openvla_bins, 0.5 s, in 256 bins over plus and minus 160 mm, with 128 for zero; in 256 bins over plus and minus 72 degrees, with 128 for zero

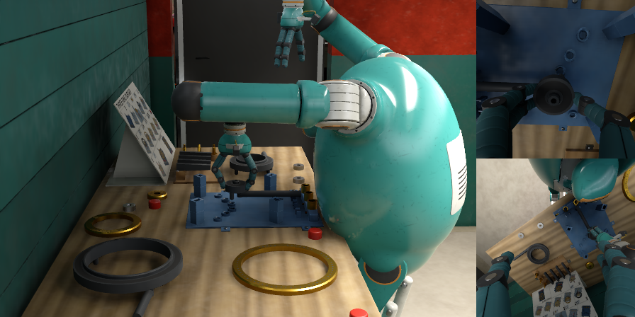R 155 -287 1786, 0 96 28, -48 24 -84, 126, tips 0 -75 146, 12 74 147, -12 74 147. L -9 71 1731, 0 96 28, -100 1 -1, 48, tips 0 32 145, 12 -34 147, -12 -32 146. Base. Camera 628, 0 -96 -28

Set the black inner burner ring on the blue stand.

128 128 128 128 128 128 255 128 128 128 128 128 128 128 128 128 128 133 127 127 129 127 68 128 128 128 128 128 128 128 128 128 128 128 128
